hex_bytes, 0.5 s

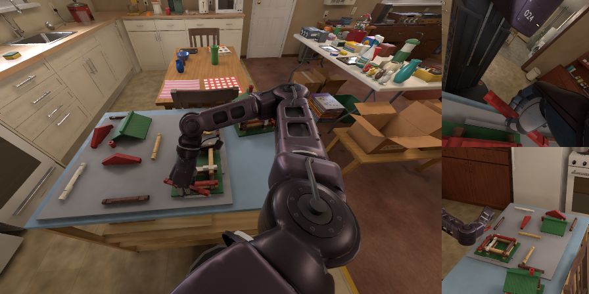R -94 432 205, 0 100 0, -31 0 -95, 13, tips 12 26 105, 20 51 105, 5 52 105, -8 33 49, -18 34 44. Base. Head -45 49. Camera 1357, 0 76 65, 100 0 0

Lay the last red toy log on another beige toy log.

80D60A74C7FB7FFC76FF081280E7F880080080080080080080180C7F17FC80C7F6800800800800800
